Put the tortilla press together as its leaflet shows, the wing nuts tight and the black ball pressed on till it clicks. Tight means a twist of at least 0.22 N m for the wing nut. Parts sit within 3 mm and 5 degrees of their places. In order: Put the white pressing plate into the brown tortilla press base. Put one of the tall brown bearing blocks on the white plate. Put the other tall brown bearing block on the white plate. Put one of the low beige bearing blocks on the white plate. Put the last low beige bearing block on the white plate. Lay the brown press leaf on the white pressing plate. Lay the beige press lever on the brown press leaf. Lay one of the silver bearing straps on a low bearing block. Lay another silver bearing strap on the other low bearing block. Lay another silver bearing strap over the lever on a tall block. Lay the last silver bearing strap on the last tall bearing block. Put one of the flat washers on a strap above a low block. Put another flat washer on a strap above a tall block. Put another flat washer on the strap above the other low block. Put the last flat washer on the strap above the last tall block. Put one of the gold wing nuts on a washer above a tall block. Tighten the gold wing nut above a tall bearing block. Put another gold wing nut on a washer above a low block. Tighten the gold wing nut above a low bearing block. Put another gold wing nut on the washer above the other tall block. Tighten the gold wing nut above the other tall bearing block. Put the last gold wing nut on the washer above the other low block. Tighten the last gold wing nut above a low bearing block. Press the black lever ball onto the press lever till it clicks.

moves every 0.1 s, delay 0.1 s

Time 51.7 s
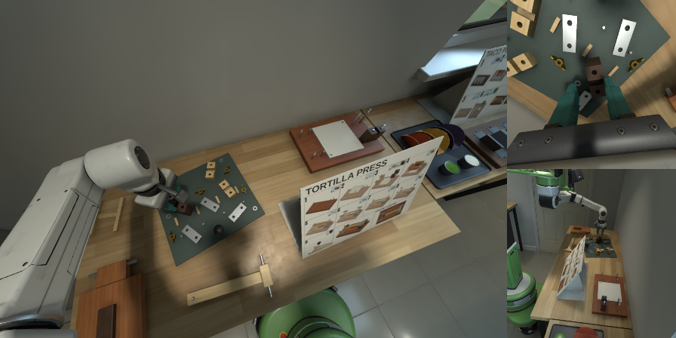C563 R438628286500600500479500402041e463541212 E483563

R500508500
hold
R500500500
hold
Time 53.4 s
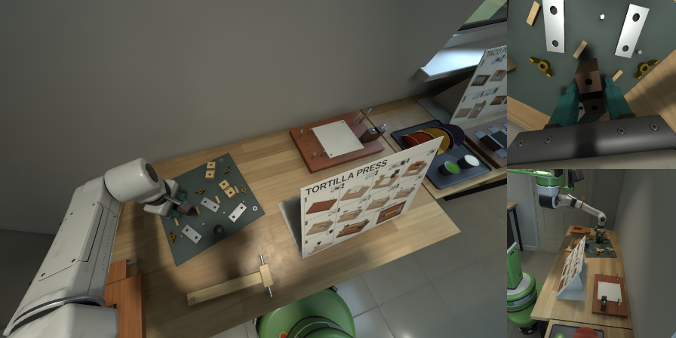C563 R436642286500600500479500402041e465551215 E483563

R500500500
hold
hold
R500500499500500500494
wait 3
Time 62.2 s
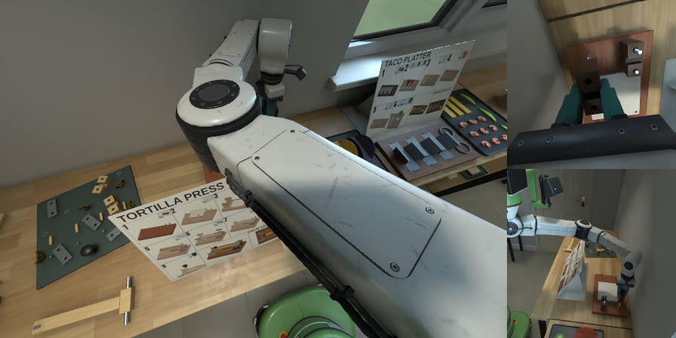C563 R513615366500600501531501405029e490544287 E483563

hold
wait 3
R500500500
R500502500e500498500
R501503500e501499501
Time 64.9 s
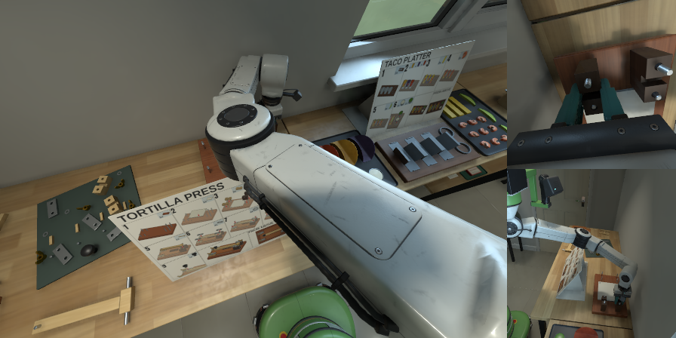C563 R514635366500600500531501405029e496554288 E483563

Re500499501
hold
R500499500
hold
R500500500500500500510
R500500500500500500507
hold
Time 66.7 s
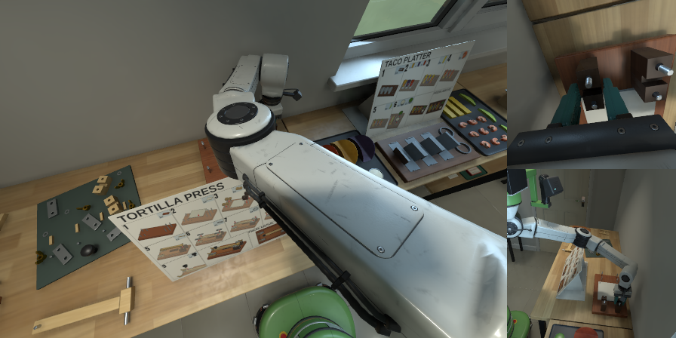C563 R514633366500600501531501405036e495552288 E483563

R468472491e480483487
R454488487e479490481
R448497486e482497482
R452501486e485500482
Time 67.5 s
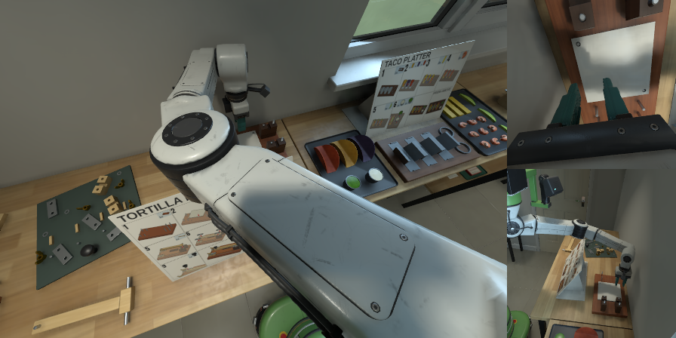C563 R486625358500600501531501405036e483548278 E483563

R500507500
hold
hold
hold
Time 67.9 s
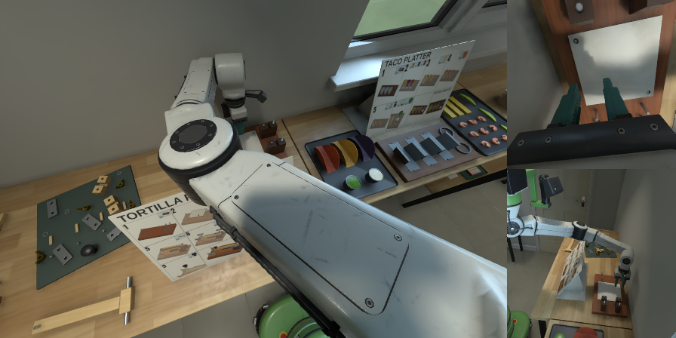C563 R485629358500600501531500405036e484550278 E483563

R500500500 B500502500
B500509500
B500519500
B500529500
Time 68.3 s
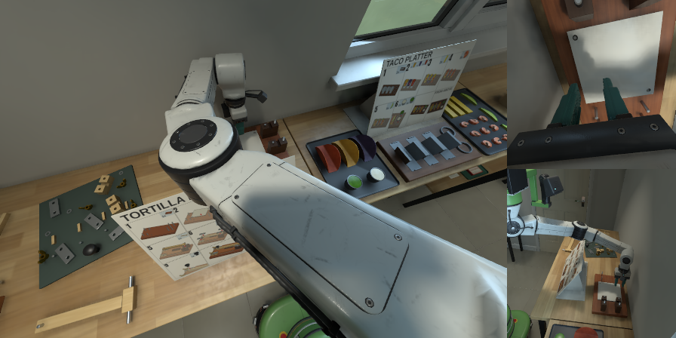C563 R485629358500600500531500405036e485550278 E483563

B500537500
B500544500
B500549500
B499552499
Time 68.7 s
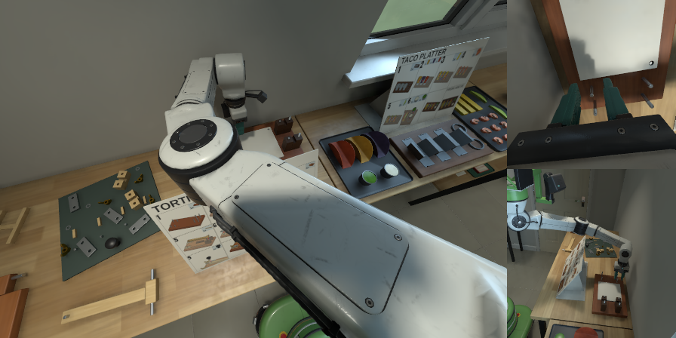C563 R485629358500600500531500405036e487550278 E483563

B499553500
B500551500
B500547500
B500541500
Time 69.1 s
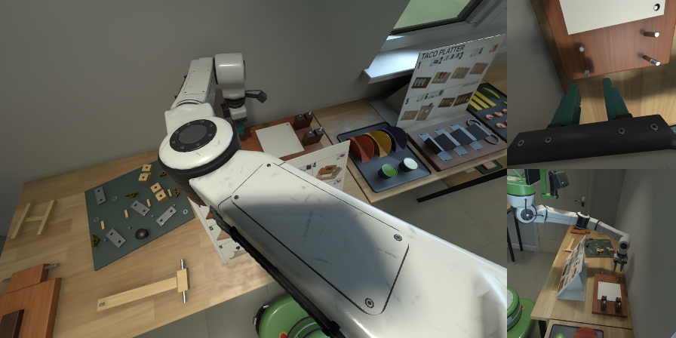C563 R485629358500600501531500405036e487550278 E483563

B500533500
B500524500
B500514500
hold
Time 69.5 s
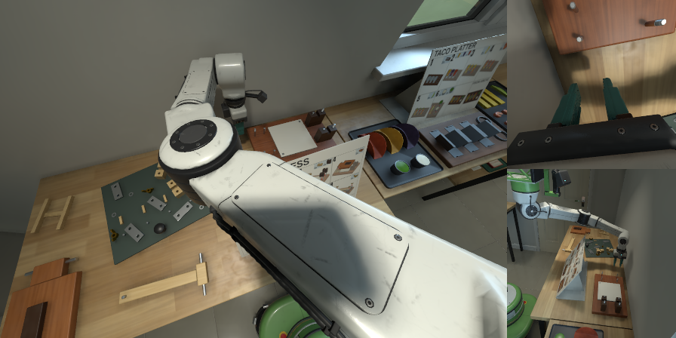C563 R485629358500600501531501405036e485550278 E483563

hold
hold
hold
hold
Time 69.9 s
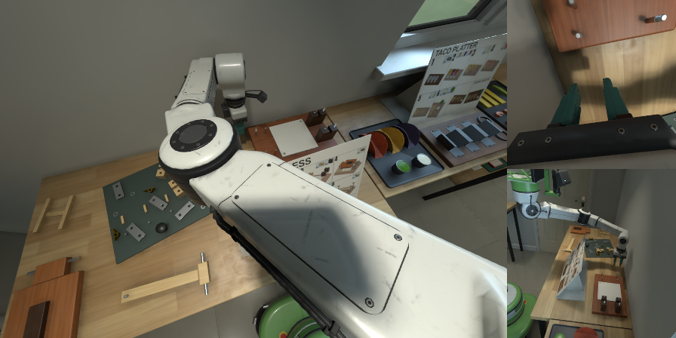C563 R485629358500600501531500405036e484550278 E483563

hold
R493500493500500500505 B500500500
R485500486
R474501476
R468501470
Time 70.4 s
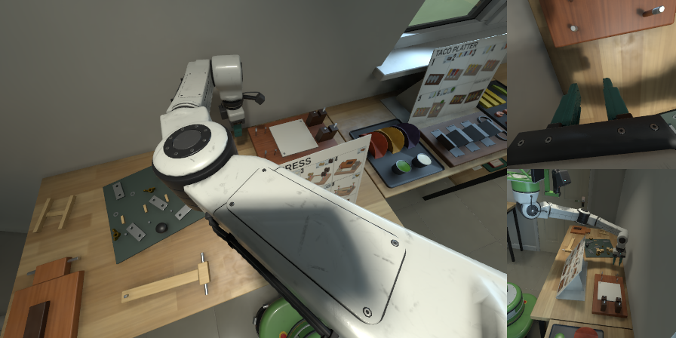C563 R482629355500600501531501405036e482551275 E483563

R462501464e479499466
R460501462500499500500e480498465
R458501462500497500500e483500465
R458502462500495500500e485499467
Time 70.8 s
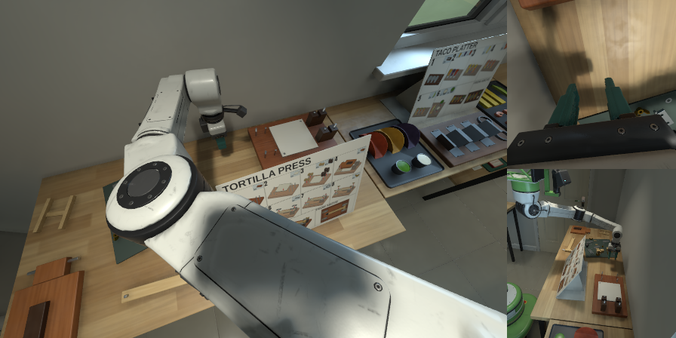C563 R467630341500600501531501405041e474551261 E483563

R459502462500492500500
R459501462499490500500
R459501461499488500500
R459502462500486500500
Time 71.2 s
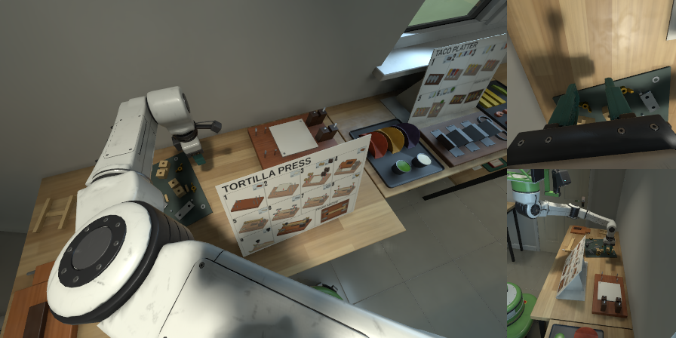C563 R449631325500600501541500409041e468551248 E483563

R460502463500485500500e494499477
R463503466500486500500
R472509474500490500500
R484517484499494500500
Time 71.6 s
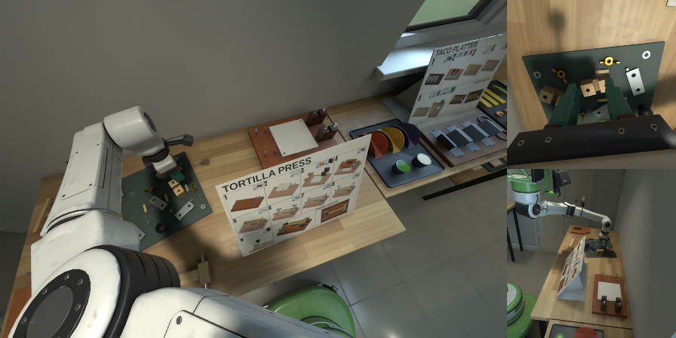C563 R432632310500600500559500419041e466551237 E483563

R493518493499497500500
R498514498
R500507500
hold
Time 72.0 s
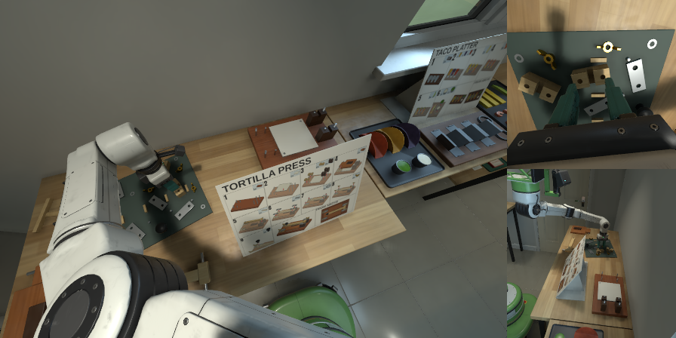C563 R428638305501600500564499423041e467555237 E483563

R500500500
hold
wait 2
R500507499500499500538
R500514499
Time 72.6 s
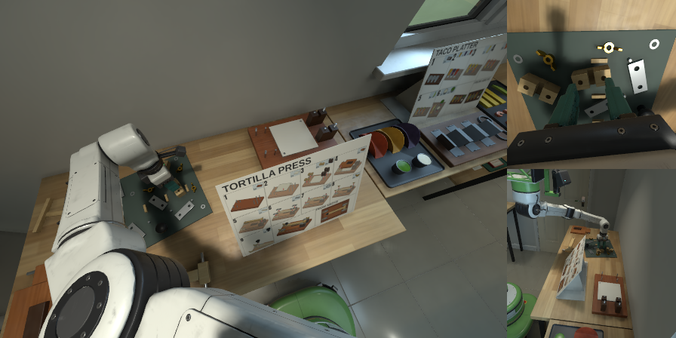C563 R428639306500600500563500423041e467555238 E483563

R501520500
R500520500501500501500
R500517500
R500513499
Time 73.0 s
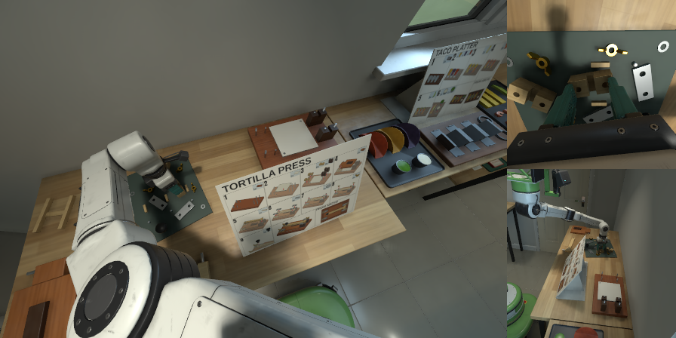C563 R428646306500600500564500423054e469559240 E483563

R502514498
R502513498500500500490
hold
hold
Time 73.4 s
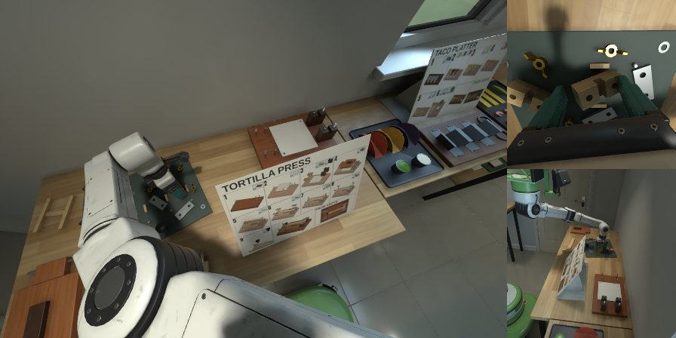C563 R428647305502600498564498423081e470560242 E483563

hold
hold
hold
hold
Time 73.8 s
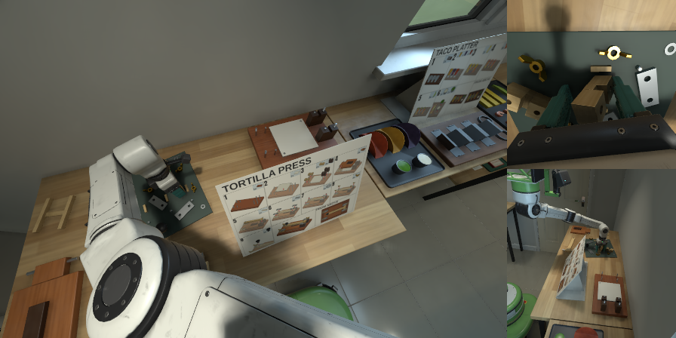C563 R428649306500600500564499423063e470561241 E483563

R500500500
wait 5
R500499500
hold
hold
hold
R500500500500500500517
hold
hold
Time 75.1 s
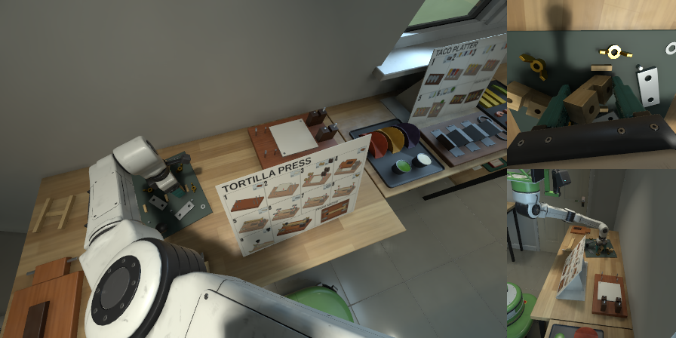C563 R428650306500600500564500423063e470561241 E483563

hold
R500499499
hold
hold
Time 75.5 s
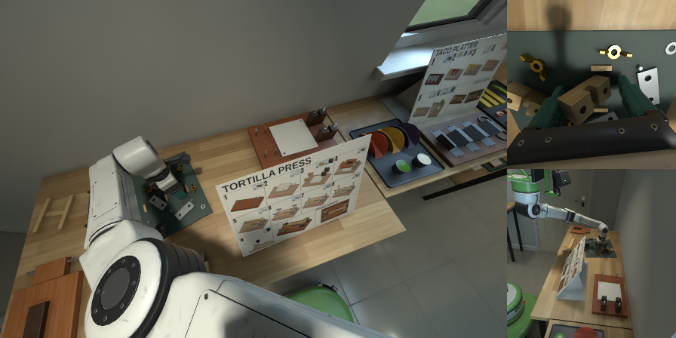C563 R428649305500600500564500423080e470561241 E483563

R500500500
R499500501
R498500503
R498500504
R497500504
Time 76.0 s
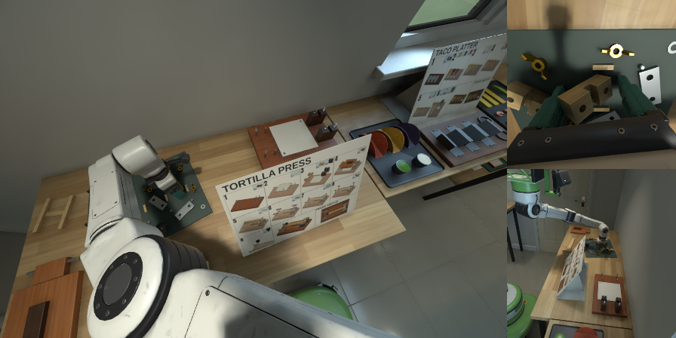C563 R427650306500600500564500423080e470561242 E483563

R497499504
R497499504
R497499504
R497500504
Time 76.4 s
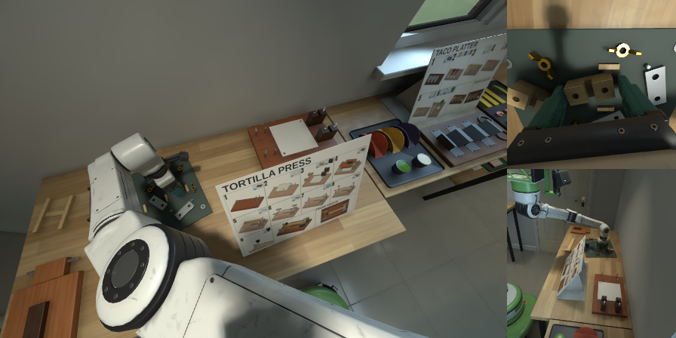C563 R426649308500600500564500423080e471561245 E483563

R498500503
R499500501
hold
hold
hold
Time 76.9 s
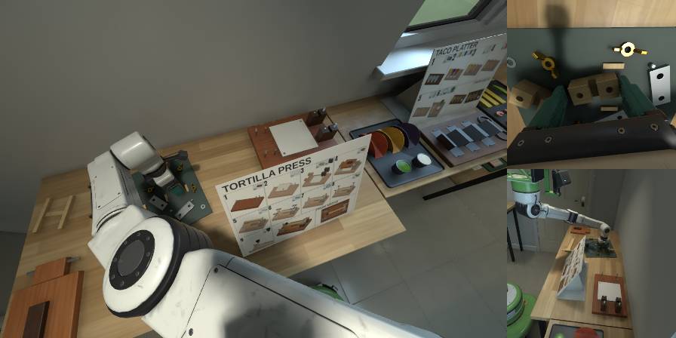C563 R425650309500600500564500423080e472561247 E483563

R500491500
R500481500500501500500e493487492
R500474500500506500500
R500475499500514500462
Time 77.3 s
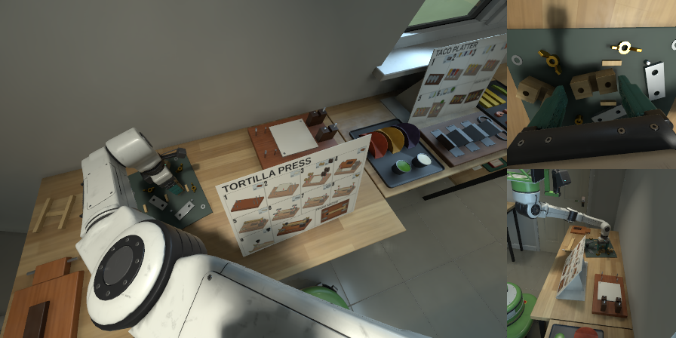C563 R425645309500600500563500422080e471559246 E483563

R501484499500526500500
R501493499500536500500
R501499500500540500500
R501500500500541500500
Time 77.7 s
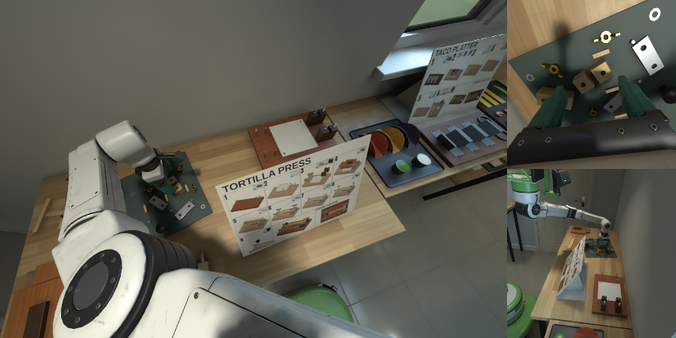C563 R425639309500600500527501404079e468555242 E483563

R501500499500541500500e499498500
R501500499499541500500
R500499499500539500500
R500500499500536500500
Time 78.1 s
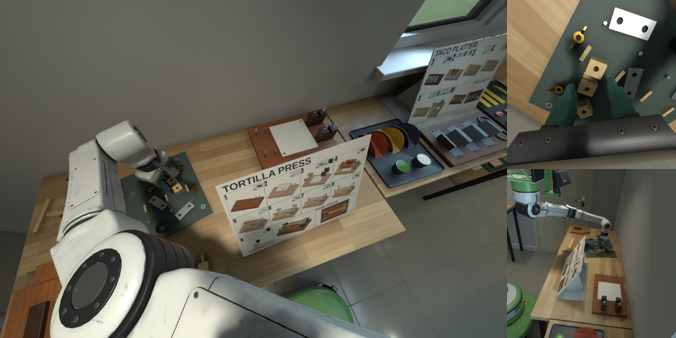C563 R426639308500600500468500405043e468555242 E483563

R500500499500531500500
R501500500500525500500
R501499500500517500500e499496500
R501499499500511500500
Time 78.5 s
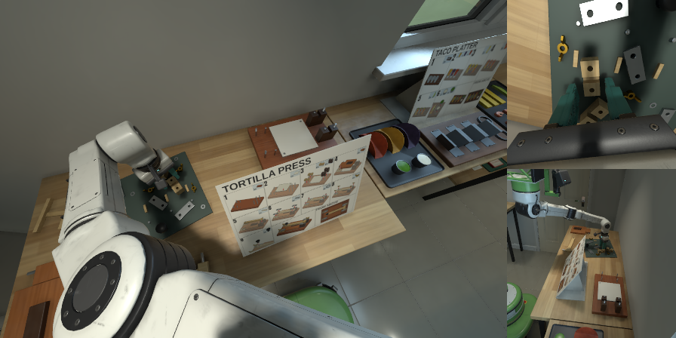C563 R426639308500600500432500427042e468555242 E483563

R500499500500506500500
R500500500
hold
hold
R500507500
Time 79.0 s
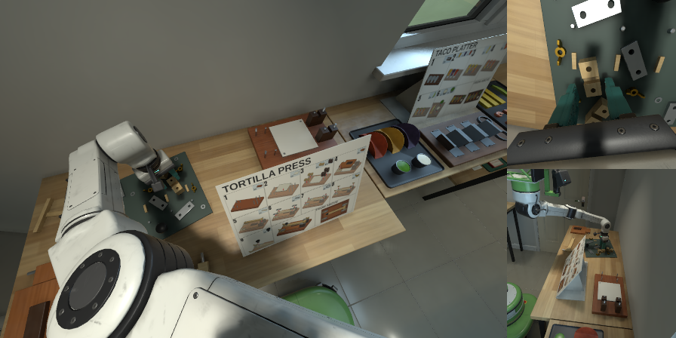C563 R426639308500600500427500432042e468555242 E483563

R500514500
R501520500
R501520500
R500517500
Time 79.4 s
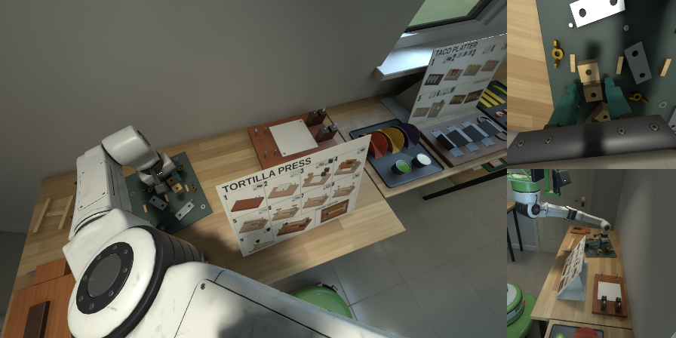C563 R426644308500600500427500432042e470557244 E483563

R500512500500501501500
hold
R500501500
hold
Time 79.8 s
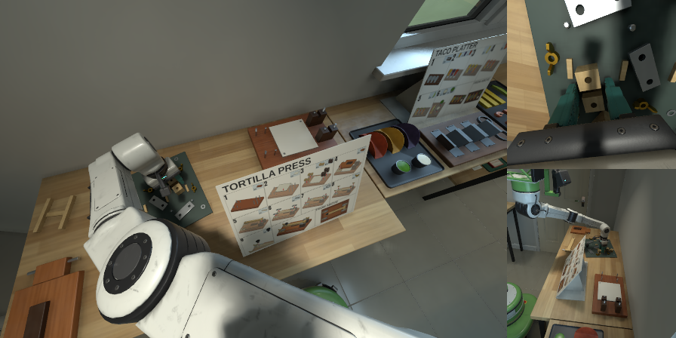C563 R426650308500600500426500432042e471560246 E483563

R500500500500500500483
hold
hold
hold
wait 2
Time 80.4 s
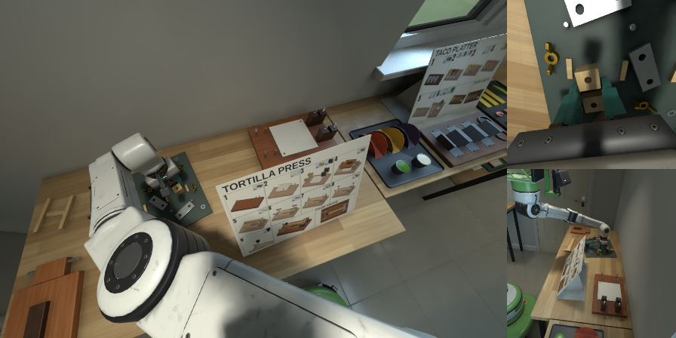C563 R426650308500600500426500432030e471561246 E483563

hold
hold
R500499500500500500494
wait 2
R500491500
R501481500
R505469503
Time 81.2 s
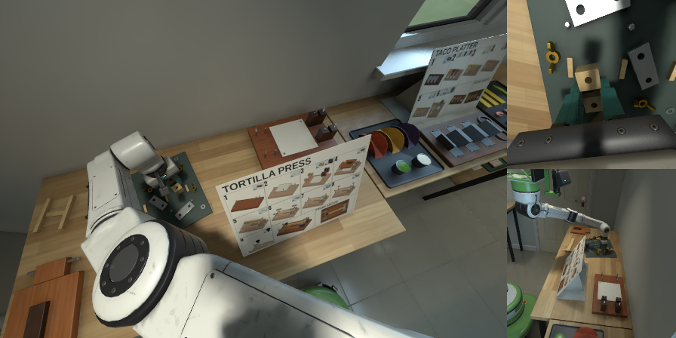C563 R426648308500600500426500432029e471560246 E483563

R511464508500500500490e489479491
R524472517
R536484526
R543492531
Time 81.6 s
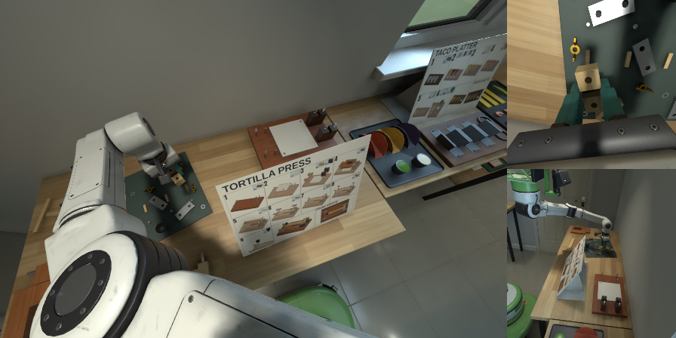C563 R433636313499600500426500432029e467553242 E483563

R543493532500499499500
R542494531500498499500e505496520
R543495532500496500500e506495523
R543495532500492500500e508498524
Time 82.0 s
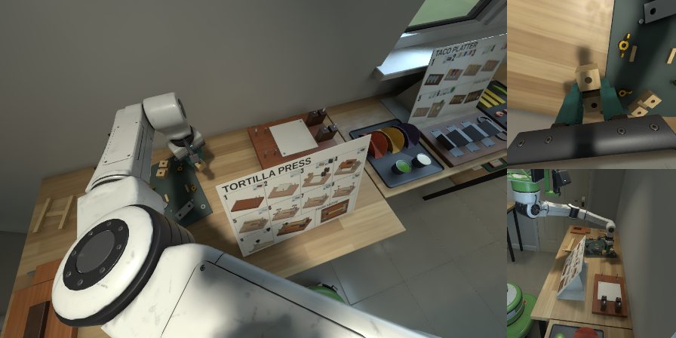C563 R451633327500600500428500431029e469552248 E483563

R543495531500488500500e509499525
R542494531500484500500e511498527
R543494532500480500500e513498527
R543494532500475499500e515499528
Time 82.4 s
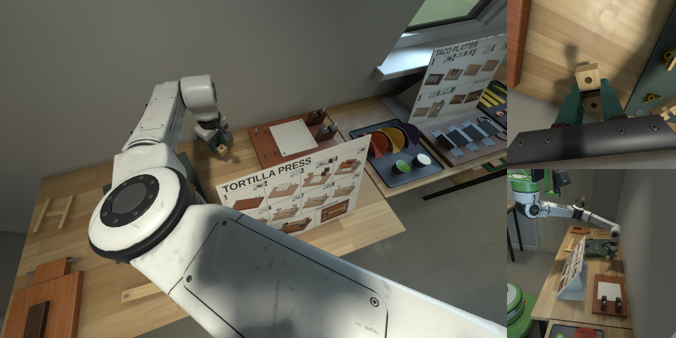C563 R469631340499600500443500418029e473551259 E483563

R543495531500472499500
R542494531501468500500
R542494531501466500500
R540494530500466500500
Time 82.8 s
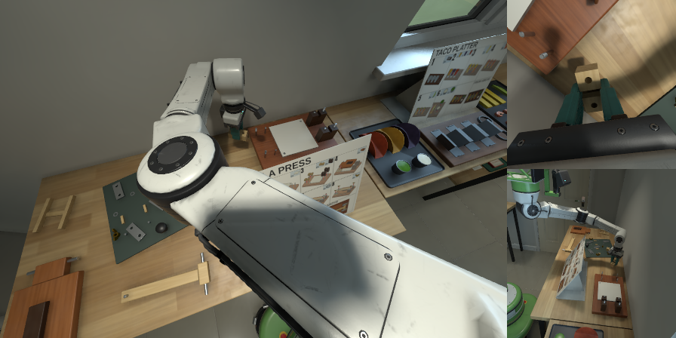C563 R487628353500600500482500402029e480551272 E483563

R538495528500469500500e524498531
R532498523500474500500e521497525
R523501517501480500500
R513506509501488500500
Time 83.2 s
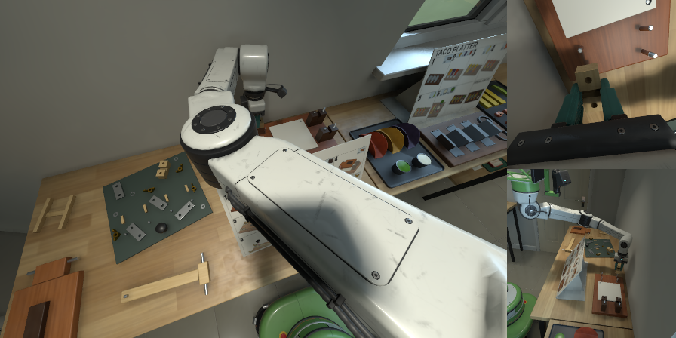C563 R501627364500600500524500403029e489550284 E483563

R505509503
R501507501
R500502500500500500500
hold
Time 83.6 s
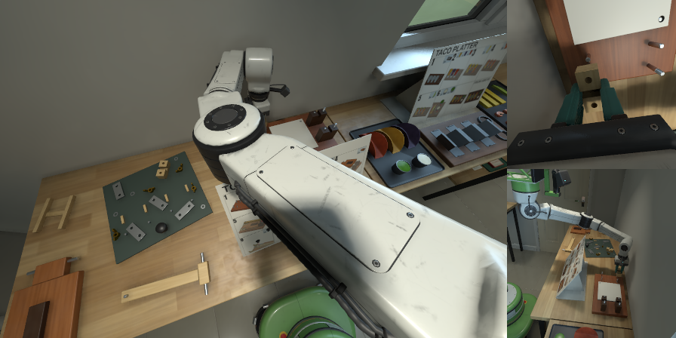C563 R504630366500600501531500405029e492552286 E483563

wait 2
R504502501
R508504502499501500500
R509504502
R507503501
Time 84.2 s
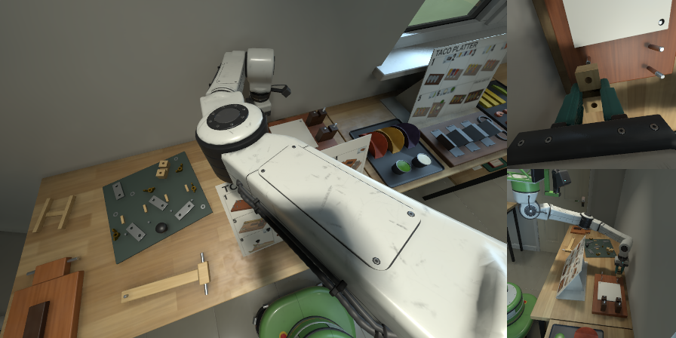C563 R505631366500600500530500405029e494553287 E483563

R504501501
hold
R500499500
hold
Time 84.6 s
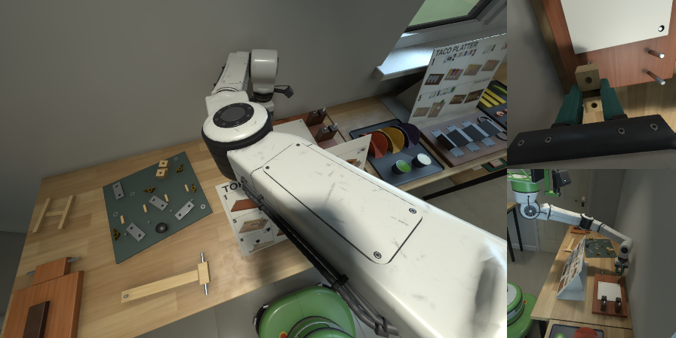C563 R507632367500600499530499405029e495553288 E483563

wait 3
R500501500
R500503500
R501504499
R500504499
R500504500
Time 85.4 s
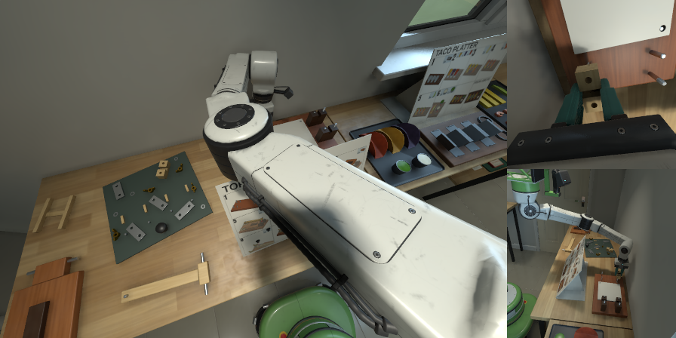C563 R507633367500600499530499405029e495554288 E483563

R500504500
R501504500
R500504499
R500504500
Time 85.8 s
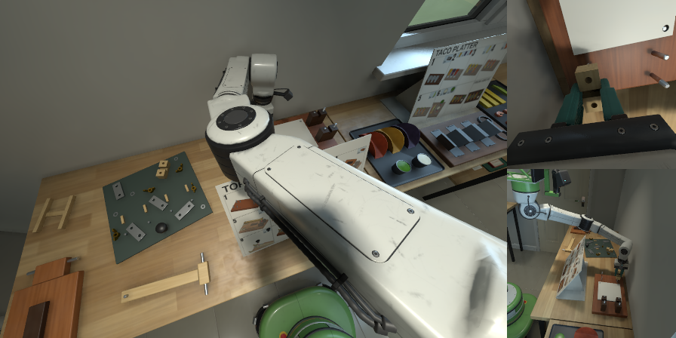C563 R507635367500600499530499405029e496555288 E483563

R500504500
hold
R500501500
hold
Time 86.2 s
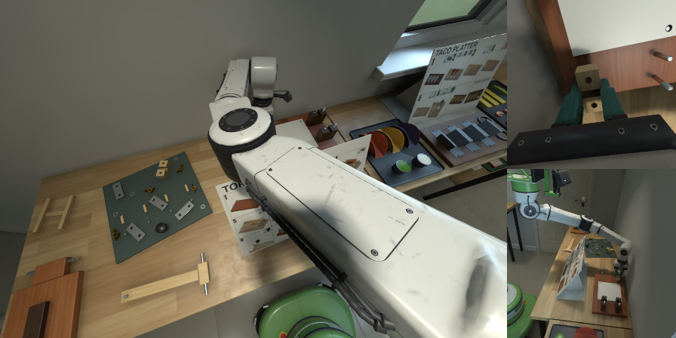C563 R507637367500600499530499405029e496556288 E483563

hold
hold
R500508500
R500516499
R501518499
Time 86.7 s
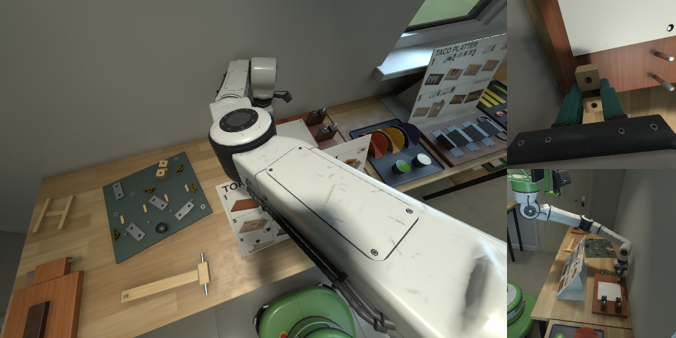C563 R507638367500600499530499405029e497556288 E483563

R500513500500500501500
R500508500
hold
hold
